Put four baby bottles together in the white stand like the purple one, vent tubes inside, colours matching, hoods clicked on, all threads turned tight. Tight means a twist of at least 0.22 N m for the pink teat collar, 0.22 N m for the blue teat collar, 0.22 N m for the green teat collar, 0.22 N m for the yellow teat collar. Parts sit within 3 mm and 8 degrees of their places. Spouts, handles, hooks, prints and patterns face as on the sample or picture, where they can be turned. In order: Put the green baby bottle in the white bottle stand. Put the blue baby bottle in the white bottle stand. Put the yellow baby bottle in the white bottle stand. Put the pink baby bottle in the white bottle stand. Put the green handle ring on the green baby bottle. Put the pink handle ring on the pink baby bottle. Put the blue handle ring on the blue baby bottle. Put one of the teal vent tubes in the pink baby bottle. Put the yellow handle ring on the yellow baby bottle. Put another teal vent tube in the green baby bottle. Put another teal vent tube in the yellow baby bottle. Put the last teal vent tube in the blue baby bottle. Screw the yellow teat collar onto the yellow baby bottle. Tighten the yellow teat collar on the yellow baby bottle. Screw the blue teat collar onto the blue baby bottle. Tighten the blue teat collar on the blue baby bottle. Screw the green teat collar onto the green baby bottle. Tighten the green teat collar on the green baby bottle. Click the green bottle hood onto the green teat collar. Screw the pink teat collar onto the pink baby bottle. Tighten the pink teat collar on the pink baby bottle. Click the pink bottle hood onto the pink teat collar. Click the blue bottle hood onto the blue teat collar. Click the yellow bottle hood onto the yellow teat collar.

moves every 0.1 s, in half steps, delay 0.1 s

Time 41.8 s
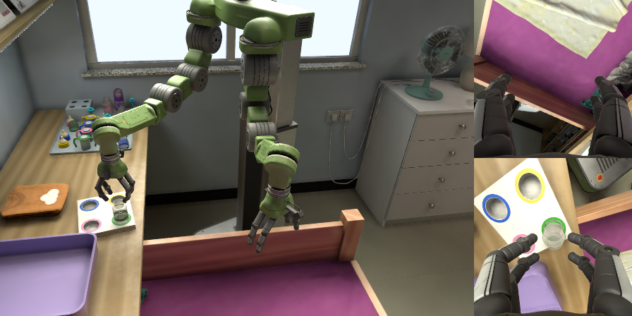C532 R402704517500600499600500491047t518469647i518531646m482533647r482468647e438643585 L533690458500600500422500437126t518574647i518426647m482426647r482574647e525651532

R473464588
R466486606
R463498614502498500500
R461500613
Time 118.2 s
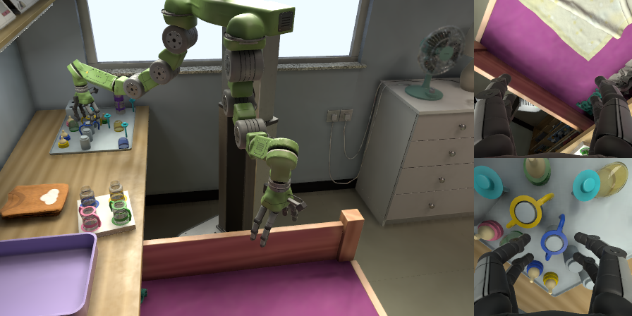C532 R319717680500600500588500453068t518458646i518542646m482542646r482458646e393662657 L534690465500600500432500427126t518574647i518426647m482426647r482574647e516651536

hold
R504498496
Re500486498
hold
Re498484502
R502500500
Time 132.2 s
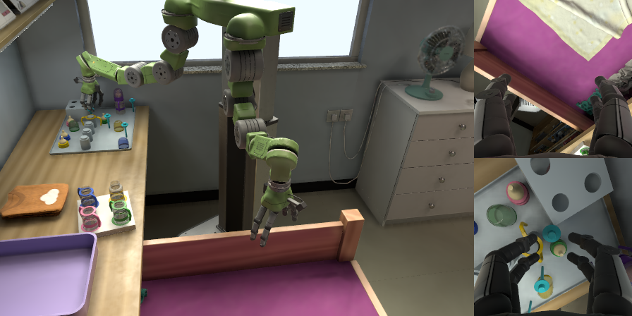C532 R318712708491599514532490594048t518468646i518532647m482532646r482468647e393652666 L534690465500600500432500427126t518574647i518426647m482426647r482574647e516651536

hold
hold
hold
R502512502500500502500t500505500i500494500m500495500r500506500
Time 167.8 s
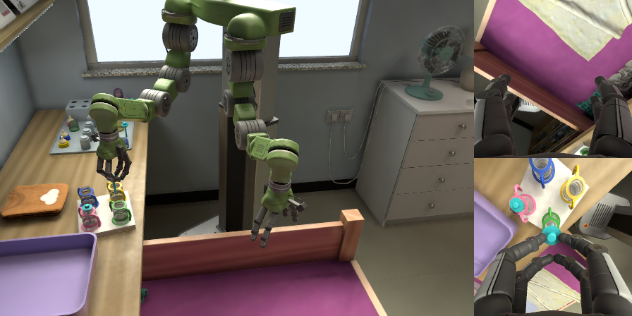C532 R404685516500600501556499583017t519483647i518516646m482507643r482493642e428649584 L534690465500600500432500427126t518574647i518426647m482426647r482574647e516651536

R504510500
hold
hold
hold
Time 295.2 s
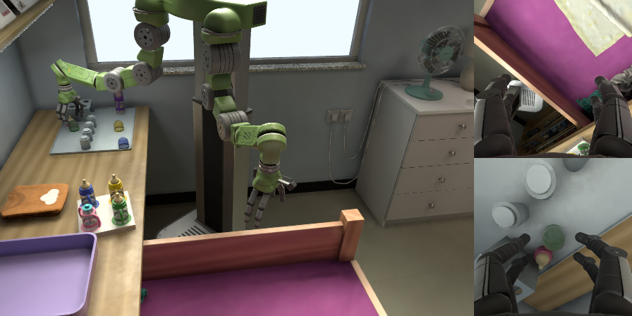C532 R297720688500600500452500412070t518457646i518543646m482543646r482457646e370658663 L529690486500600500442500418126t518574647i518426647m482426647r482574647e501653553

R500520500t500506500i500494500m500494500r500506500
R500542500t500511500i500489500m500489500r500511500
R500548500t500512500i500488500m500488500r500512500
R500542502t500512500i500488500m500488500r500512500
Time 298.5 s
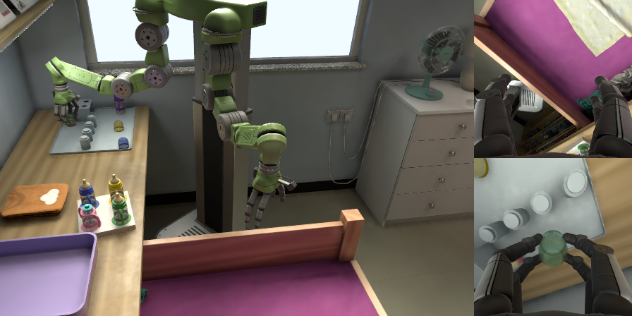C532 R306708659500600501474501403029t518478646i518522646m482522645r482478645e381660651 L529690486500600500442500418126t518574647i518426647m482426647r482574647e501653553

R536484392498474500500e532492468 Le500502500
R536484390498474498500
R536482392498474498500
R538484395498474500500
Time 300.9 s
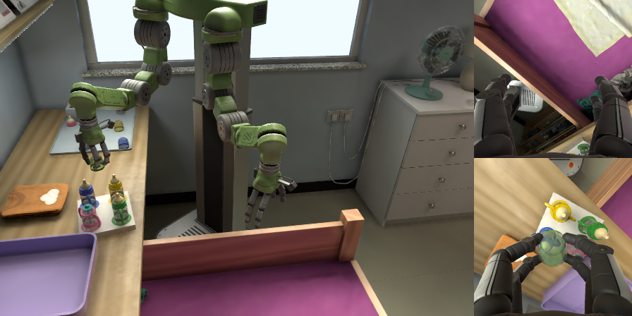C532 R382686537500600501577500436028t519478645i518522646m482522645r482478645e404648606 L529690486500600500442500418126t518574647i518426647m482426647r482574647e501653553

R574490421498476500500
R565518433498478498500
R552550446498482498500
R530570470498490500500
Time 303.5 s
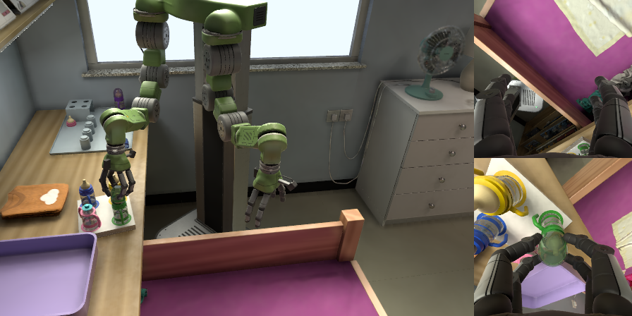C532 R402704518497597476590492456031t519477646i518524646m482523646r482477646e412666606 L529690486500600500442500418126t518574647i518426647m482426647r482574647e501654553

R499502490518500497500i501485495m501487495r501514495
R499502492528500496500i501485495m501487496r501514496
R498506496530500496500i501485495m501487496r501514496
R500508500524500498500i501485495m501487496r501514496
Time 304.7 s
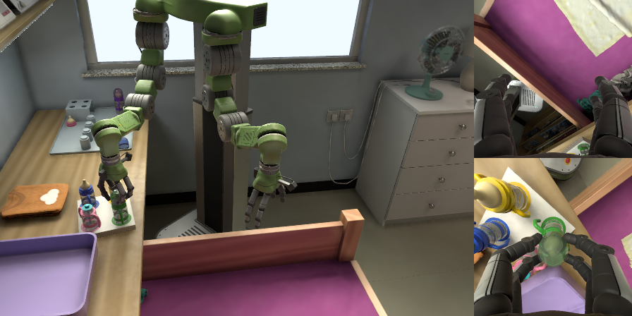C532 R402707516500600500589500455031t519477646i518524646m482523645r482477646e411656592 L529690486500600500442500418126t518574647i518426647m482426647r482574647e501654553

R499536510t499521491i502470487m502471488r502530487
R499546512t499523490i500466484m500467484r500533484
R499544512t499523490i500465483m500465483r500534483
R497540510504500498500i500465484m500466484r500534484
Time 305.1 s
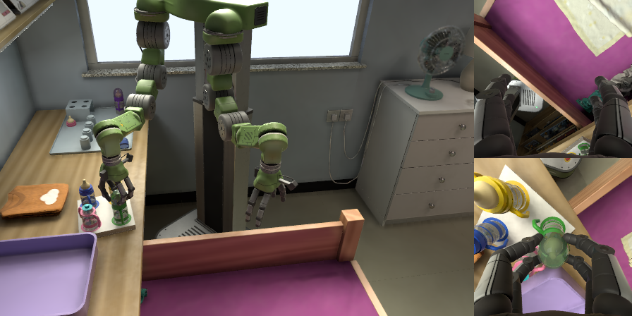C532 R402708516499600498589500455028t519479645i518523644m482522645r482478645e411657592 L529690486500600499442499418126t518574647i518426647m482426647r482574647e501654553

R497526508
R498510506
R498498504
R498488502
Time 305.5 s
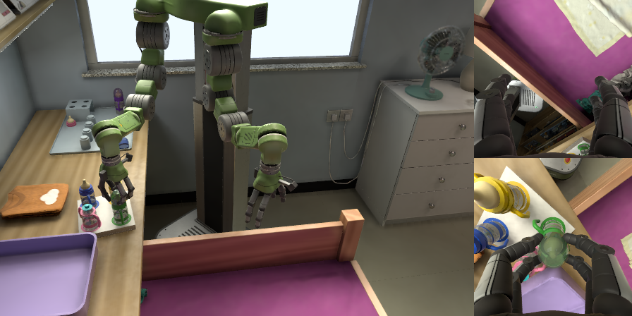C532 R402707516500600500590500455028t519479645i518523645m482522645r482478645e411657592 L529690486500600500442500418126t518574647i518426647m482426647r482574647e501654553

R498482502
R500480504t499517493i500473489m500474489r500527489
Rt499515495i500476491m500477491r500524491
hold
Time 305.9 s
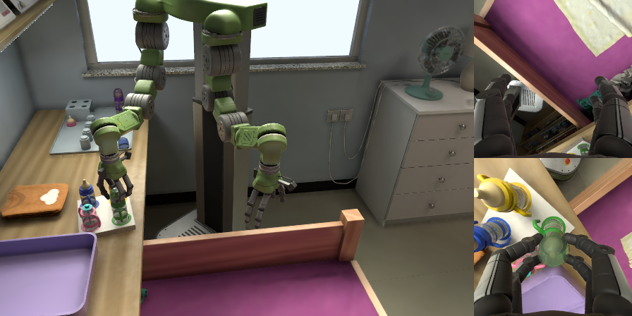C532 R402705516500600500589500455029t519478645i518523645m482522645r482478645e411655592 L529690486500600500442500418126t518574647i518426647m482426647r482574647e501654553

hold
R500498502
hold
Rt499514495i500479493m500480493r500522492
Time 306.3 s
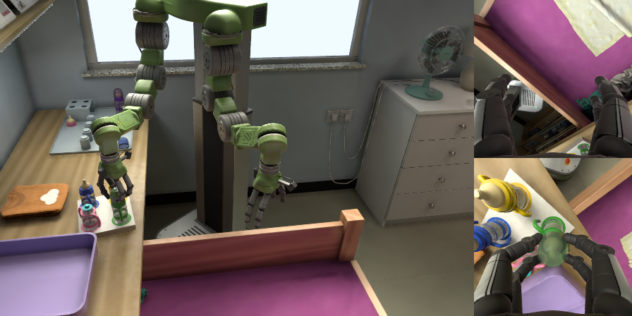C532 R402705516500600500589500455029t519478645i518523645m482522645r482477645e411655592 L529690485500600500442500418126t518574647i518426647m482426647r482574647e501654553

R502506502500504500500t499511496i500483495m500484495r500518494
R502514502500506500500t499509497i500486496m500487496r500515495
R500512502t499507498i500488497m500489497r500512496
R500506502t499506498i500489497m500490497r500511497
Rt499506499i500490498m500492498r500510498
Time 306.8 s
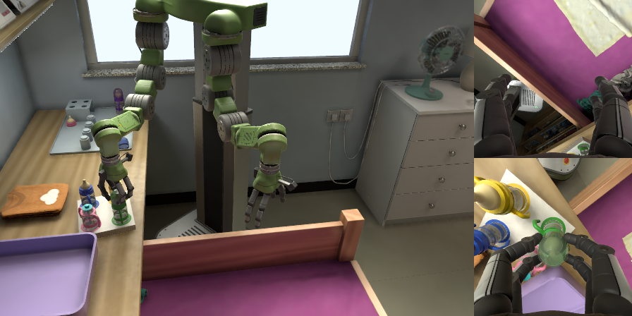C532 R402707516500600500588500453031t519477645i518524646m482523645r482477646e411656592 L529690486500600500442500418126t518574647i518426647m482426647r482574647e501654553

Ri500489497m500491497r500511497
Rt499507498m500490497r500512496
Rt499508497i500488496m500489497r500513496
R500502502t499506498i500491497m500492498r500510497
Rt500502499i500497499m500497499r500503499
R500504504t500499500i500501500m500501500r500499500
R500502504t500498500i500501500m500501500r500498500
R500500504500502500500t500498500i500502500m500502500r500498500
R500492504t500497500i500502500m500503500r500498500
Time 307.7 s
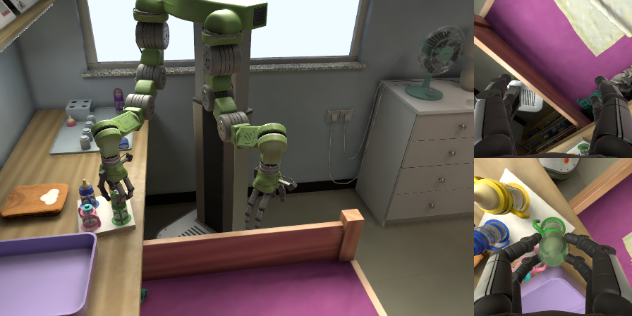C532 R402707516500600500588500453034t519476646i518525646m482524646r482475646e411656592 L529690486500600500442500418126t518574647i518426647m482426647r482574647e501654553

R500480502t500496500i500503500m500504500r500497500
R500458502r500497500
R498438506
R493418510500498500500t499499501
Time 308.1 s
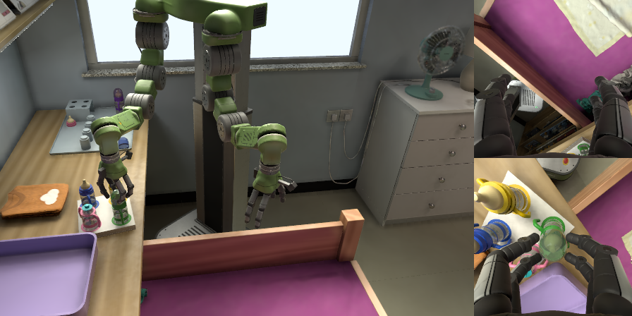C532 R402703516500600500588500452041t519472646i518528646m482528646r482472646e411655591 L529690485500600500442500418126t518574647i518426647m482426647r482574647e501654553

R485408515i500501501m500501501r500499501
R461422535500496500500m500502501
R435448557500492500500
R418476570502490500500
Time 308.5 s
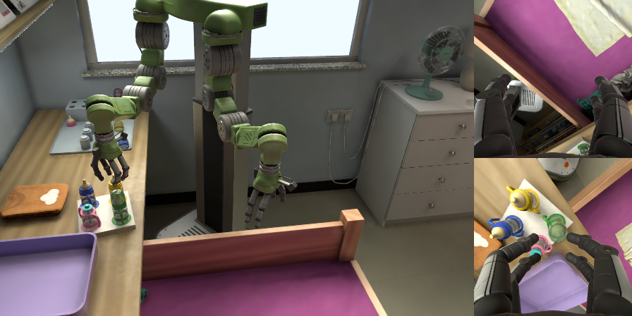C532 R398686519500600499589500454043t518471647i518530646m482529646r482471646e409647593 L529690485500600500442500418126t518574647i518426647m482426647r482574647e501654553

R412492576502490500500
R412500578502490500500t500499500
R410502577502490500500
R410508577502490500500
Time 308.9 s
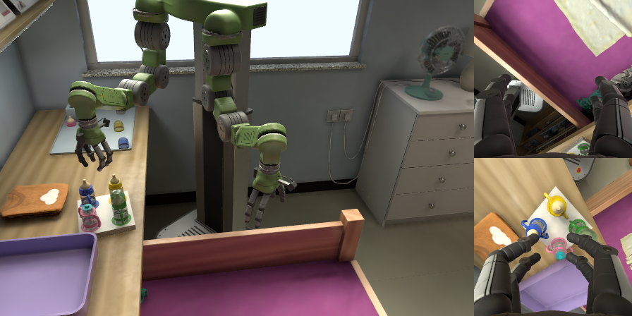C532 R380683534500600499592499460043t518470647i518530647m482530647r482470647e403646604 L529690486500600500442500418126t518574647i518426647m482426647r482574647e501654553

R412514576502490500500r500499500
R412518578502490502500
R414518578500490502500
R416520578500490500500
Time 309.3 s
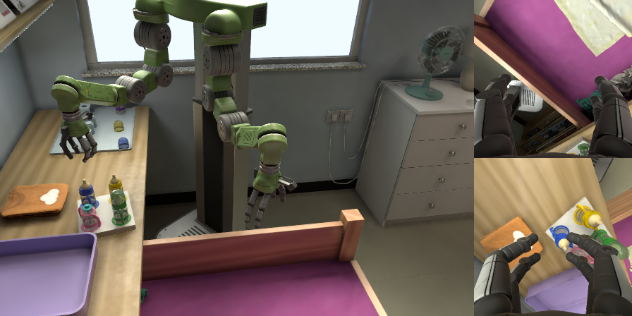C532 R364685547501600500594499466044t518470647i518530647m482530647r482470647e397647613 L529690486500600500442500418126t518574647i518426647m482426647r482574647e501654553

R418520578502490500500
R420520582502490502500
R421520584500490502500
R425518587500490502500
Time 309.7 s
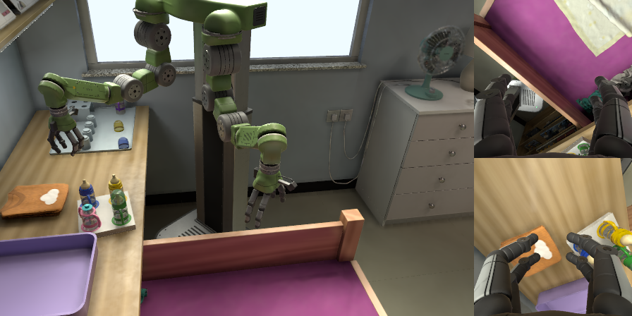C532 R345689563501600500596499474044t518470647i518530647m482530647r482470647e393649621 L529690486500600500442500418126t518574647i518426647m482426647r482574647e501654553

R429518589502490500500
R433520591502490500500
R437520595500490502500
R444520598500490502500
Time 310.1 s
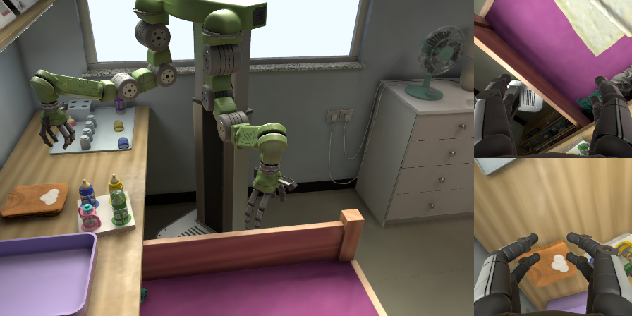C532 R327694584501600500598499482044t518470647i518530647m482530647r482470647e388650627 L529690486500600500442500418126t518574647i518426647m482426647r482574647e501654553

R448518600502490502500
R454518603502490500500
R458518605502490500500
R462520607500490502500
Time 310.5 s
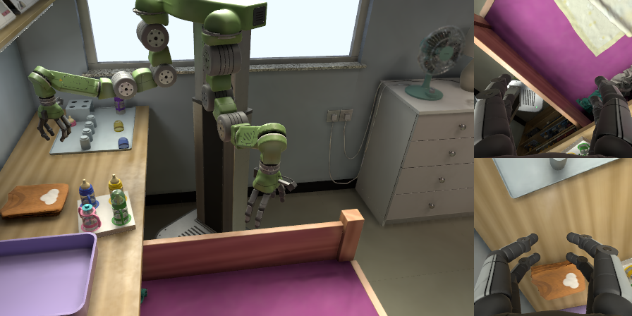C532 R317698602500600500599500489044t518470647i518530647m482530647r482470647e385652634 L529690486500600500442500418126t518574647i518426647m482426647r482574647e501654553

R464520608500492502500
R468518608502492500500
R470518610502490500500
R472520610502490502500
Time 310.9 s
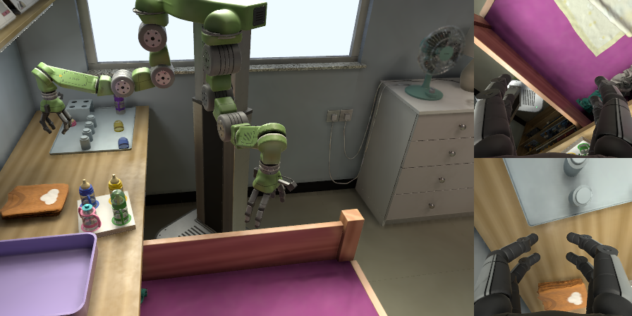C532 R308702628501600499600499496044t518470647i518530647m482530647r482470647e382652641 L529690486500600500442500418126t518574647i518426647m482426647r482574647e501654553

R472518608500490502500
R474518608500490500500
R474518610502490500500
R474518610502490502500
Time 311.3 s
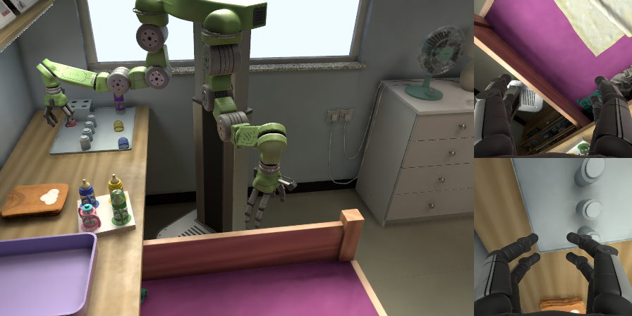C532 R301707651501600499600499504044t518470647i518530647m482530647r482470647e377652649 L529690486500600500442500418126t518574647i518426647m482426647r482574647e501654553

R474518610502490502500
R474518608502490502500
R474518608502490502500
R474518606502490502500
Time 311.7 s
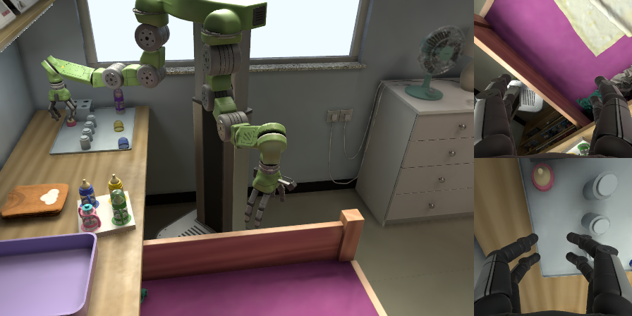C532 R295711674500600499599500512044t518470647i518530647m482530647r482470647e370650658 L529690486500600500442500418126t518574647i518426647m482426647r482574647e501654553

R474518598500492500500e456460551
R480522583500494500500
R485522563502494502500
R491522537
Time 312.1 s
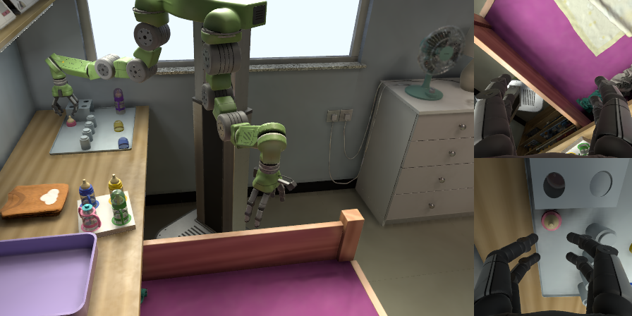C532 R289715695501600499598499518044t518470647i518530647m482530647r482470647e360644669 L529689486500600500443500418126t518574647i518426647m482426647r482574647e501653553

R494514520
R499508508
hold
hold
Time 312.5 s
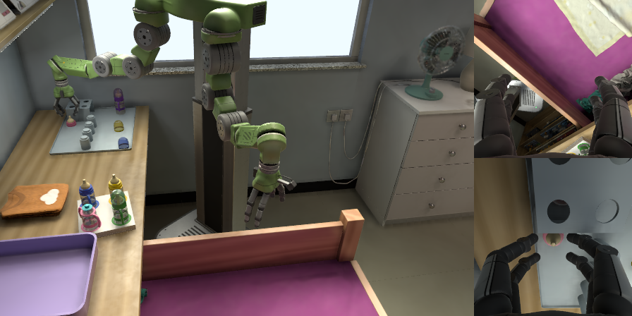C532 R288720701501600500598500520044t518470647i518530647m482530647r482470647e358643672 L528689486500600500442500418126t518574647i518426647m482426647r482574647e501654553

hold
hold
R504498498
R504498496
hold
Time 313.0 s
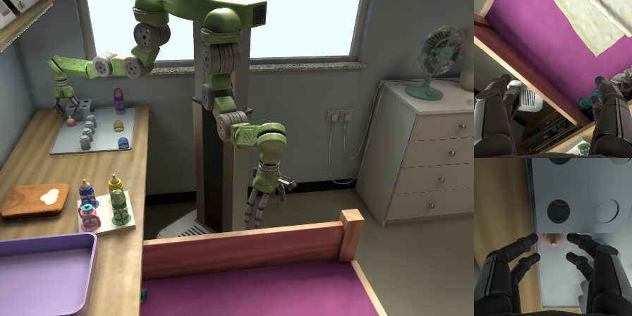C532 R288719701500600500598500520044t518470647i518530647m482530647r482470647e358643672 L528690486500600500442500418126t518574647i518426647m482426647r482574647e501654553

hold
hold
R502526500
R502554498
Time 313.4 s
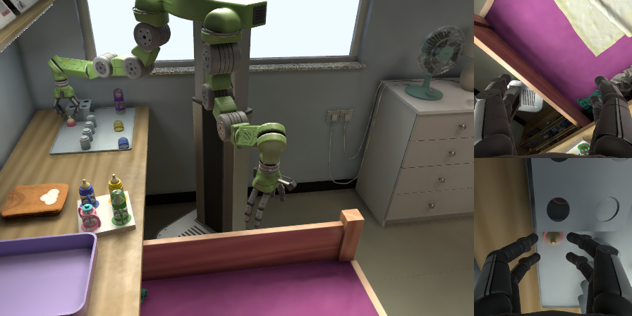C532 R288719700500600500598500520044t518470647i518530647m482530647r482470647e358644671 L528690486500600500442500418126t518574647i518426647m482426647r482574647e501654553

R504564498
R502554500
R502534500
R502514500e500512500
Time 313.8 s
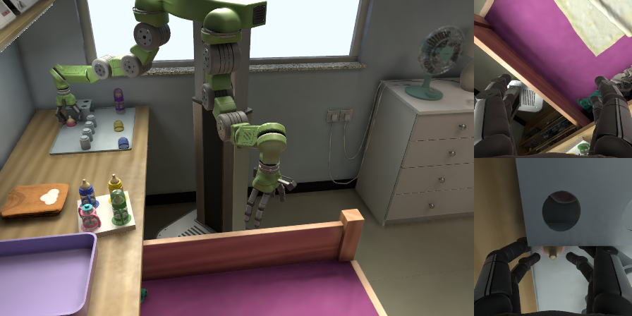C532 R288731700501600500598499520044t518470647i518530647m482530647r482470647e356647672 L528690486500600500442500418126t518574647i518426647m482426647r482574647e501654553

Re502510498
hold
hold
hold
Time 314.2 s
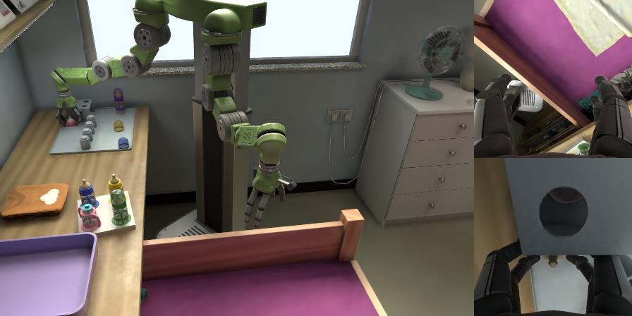C532 R288734700500600500598500519044t518470647i518530647m482530647r482470647e356648672 L529690486500600500442500418126t518574647i518426647m482426647r482574647e501654553

Rt500506500i500494500m500494500r500506500
R502500502t500511500i500489500m500489500r500511500
Rt500512500i500488500m500488500r500512500
Rt500502499i500496499m500497499r500503499
Rt500505498i500490497m500492497r500508497
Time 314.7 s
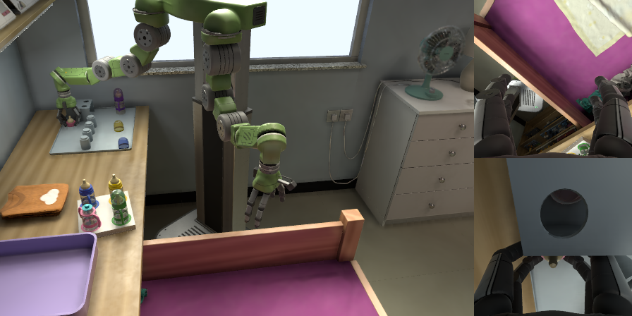C532 R288733700500600500598500520033t518476647i518525647m482524647r482476647e356648672 L529690486500600500442500418126t518574647i518426647m482426647r482574647e501654553

Rt500509495i500484493m500486494r500514494
Rt500511496i500484494m500485495r500515495
hold
Rt500508498i500488497m500489497r500512497
